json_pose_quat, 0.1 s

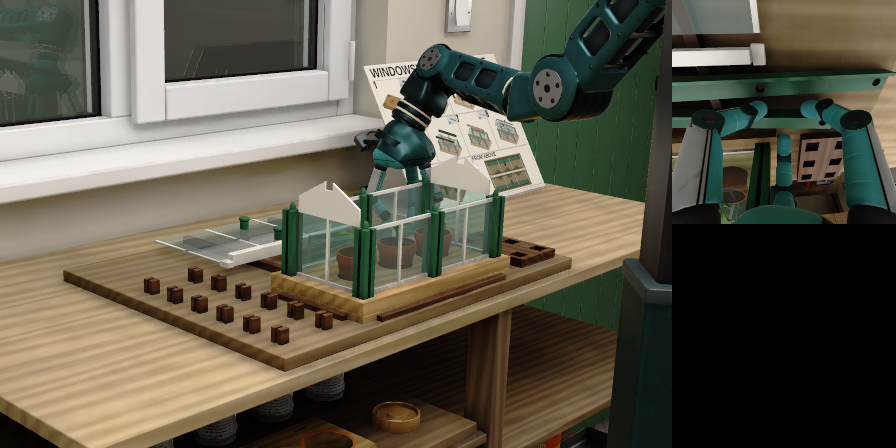R 443 335 958, 1 -11 -99, 30 -95 10, 44, tips 0 -30 152, 26 15 152, -26 15 153. Base. Camera -1211 400 1380, 97 3 -25, 4 -100 3
{"arm": {"position": [0.443, 0.335, 0.958], "rotation": [0.053, 0.987, 0.154, -0.004], "gripper": 0.044, "thumb": [0.000, -0.030, 0.152], "index": [0.026, 0.015, 0.152], "middle": [-0.026, 0.015, 0.153]}, "base": [0.000, 0.000, 0.000]}

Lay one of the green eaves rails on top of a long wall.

{"arm": {"position": [0.443, 0.335, 0.948], "rotation": [0.052, 0.987, 0.154, -0.004], "index": [0.026, 0.015, 0.153]}}
